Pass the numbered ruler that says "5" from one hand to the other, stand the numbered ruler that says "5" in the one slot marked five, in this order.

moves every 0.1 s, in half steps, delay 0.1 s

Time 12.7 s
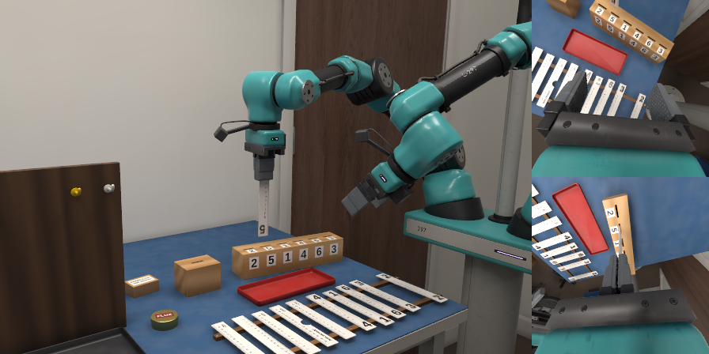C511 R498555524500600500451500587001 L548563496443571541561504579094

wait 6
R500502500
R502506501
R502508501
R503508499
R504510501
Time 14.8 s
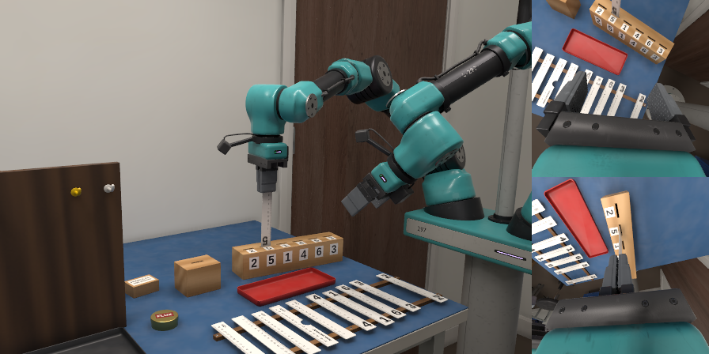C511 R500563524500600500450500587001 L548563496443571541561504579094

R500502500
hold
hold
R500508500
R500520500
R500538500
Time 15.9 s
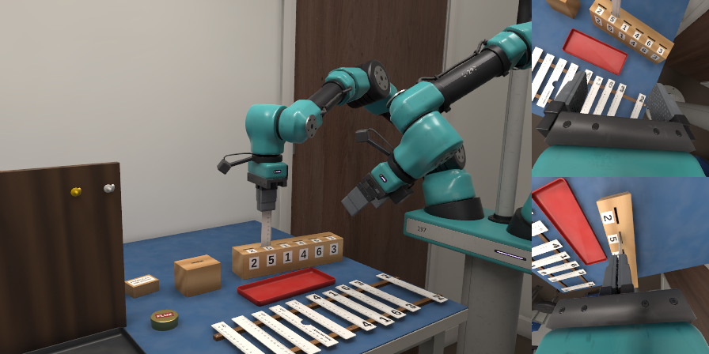C511 R500574524500600500450500587001 L548563496443571541561504579094

hold
R500500500500500500523
hold
hold
hold
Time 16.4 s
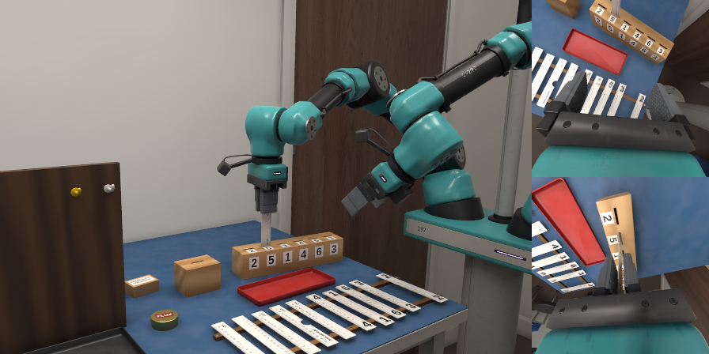C511 R500574524500600500451500587022 L548563496443571541561504579094

hold
hold
R500498500500500500540
R500490500500500500540
R500478500500500500540
R500452500500500500534
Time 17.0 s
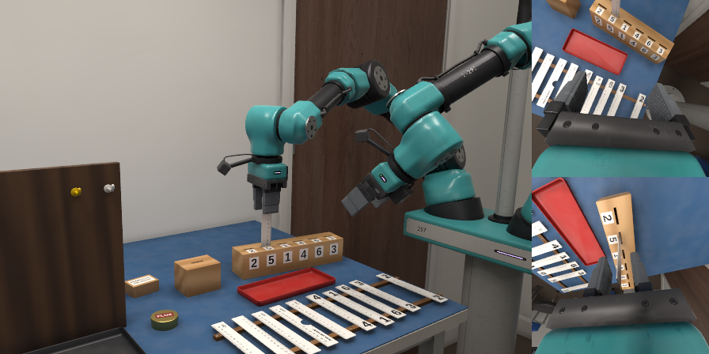C511 R500573524500600500451500587041 L548563496443571541561504579094

R500428500
R500418500
R500428500
R500452500
R501478498
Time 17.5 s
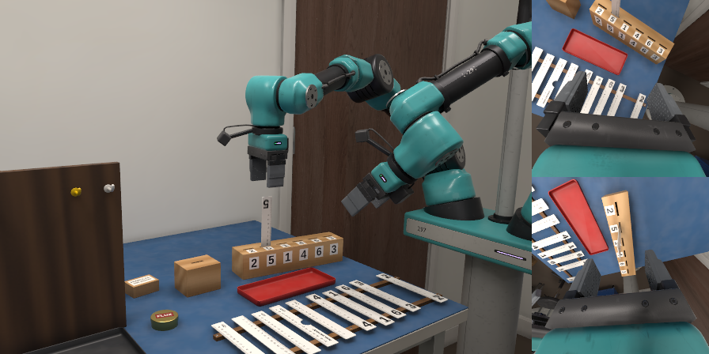C511 R500554524500600500450500587070 L548563496443571541561504579094

R500494500
R500498500
hold
hold
hold
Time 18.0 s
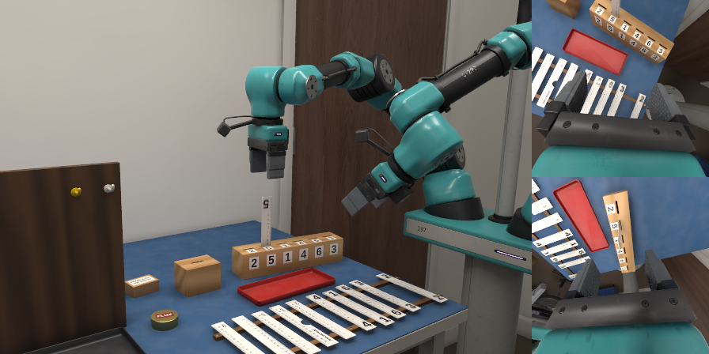C511 R500553524500600500450500587070 L548563496443571541561504579094

hold
hold
hold
hold
hold
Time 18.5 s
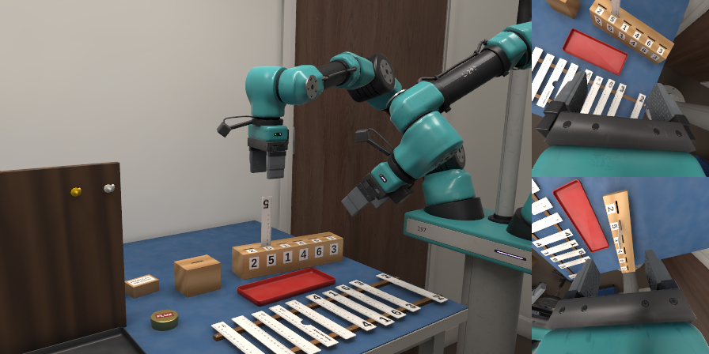C511 R500553524500600500450500587070 L548563496443571541561504579094

done
